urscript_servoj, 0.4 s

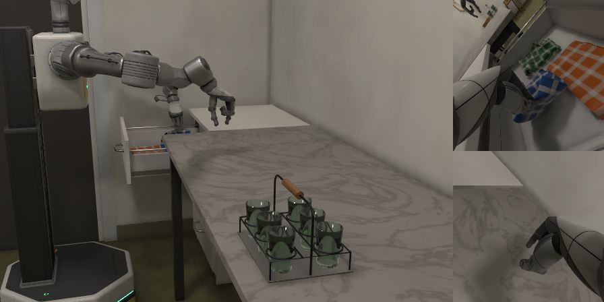R joints 59 76 -68 126 51 -56 58, 618 -263 923, 0 0 -100, 96 29 0, 17, tips 15 27 134, 16 74 136, 7 47 80, -11 43 71. L joints 40 70 -54 68 121 -66 -104, 578 538 718, 15 5 -99, 1 100 5, 0, tips 17 -42 135, 19 -58 136, 7 -49 68, -11 -46 60. Torso joints 671. Base. Camera 145 -2074 1319, 25 93 -26, 96 -26 0
servoj([1.0229, 1.3183, -1.1783, 2.1905, 0.8817, -0.9852, 1.0143]) # right
rq_move(213) # right
set_thumb([0.015, 0.027, 0.134]) # right
set_index([0.016, 0.074, 0.136]) # right
set_middle([0.007, 0.047, 0.080]) # right
set_ring([-0.011, 0.043, 0.071]) # right
servoj([0.6908, 1.2250, -0.9393, 1.1815, 2.1179, -1.1583, -1.8163]) # left
rq_move(255) # left
set_thumb([0.017, -0.042, 0.135]) # left
set_index([0.019, -0.058, 0.136]) # left
set_middle([0.007, -0.049, 0.068]) # left
set_ring([-0.011, -0.046, 0.060]) # left
set_torso([0.671])
set_base([0.000, 0.000, 0.0000])

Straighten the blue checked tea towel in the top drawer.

rq_move(212) # right
set_index([0.017, 0.074, 0.136]) # right
servoj([0.6868, 1.1953, -0.9930, 1.1684, 1.9793, -1.0748, -1.7917]) # left
rq_move(254) # left
set_thumb([0.020, -0.064, 0.127]) # left
set_index([0.021, -0.036, 0.128]) # left
set_middle([0.007, -0.048, 0.068]) # left
set_base([0.000, 0.000, 0.0001])
